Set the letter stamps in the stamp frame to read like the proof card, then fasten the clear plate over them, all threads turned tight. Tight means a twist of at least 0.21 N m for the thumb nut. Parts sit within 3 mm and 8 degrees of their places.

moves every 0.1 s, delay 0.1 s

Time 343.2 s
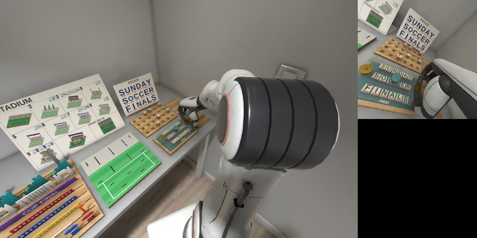C544 R511646401499600500447500585012t521544654i526589656m509564589r485561580l469559572e525530286

Rt501498500
hold
Ri499501500m500499504r501499502l500499502
Rt501500500m500499508r502496505l501496504
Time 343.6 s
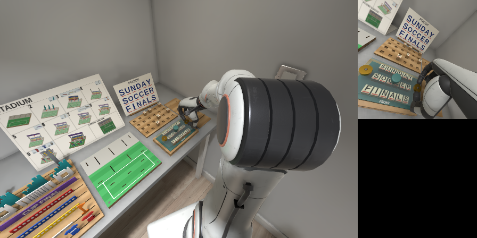C544 R511646401499600500447500585015t522542654i526591656m509564589r485560580l469559572e525530286

Rm500499508r501498508l500497507
Rt501500500i499501500m500500509r500499505l500499504
Ri499501501m500499507r500499503l500500503
R500498500m500499506r499500503l501500502
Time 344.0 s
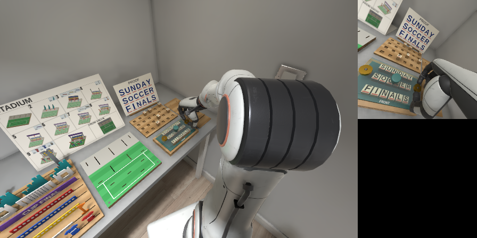C544 R511646401499600500447500585015t523541654i525592656m509563601r487558587l469556579e525530286

R500490500t501500500m500500503r499500503l501500502
R500481500m500500502r499500503l501500502
R500468499r500500503l501500502
R501459498500500499500t500497501i500502500r500500503l501500503
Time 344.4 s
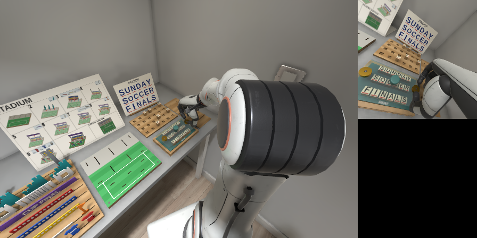C544 R511641401499600500447500585015t524541654i524593657m509562605r486557591l470556581e525530282

R501454496t499491500i499508499r500500503
R501455492t496487508i497513508l500500502
R502458483t495490510i497511511
R504466473t497494508
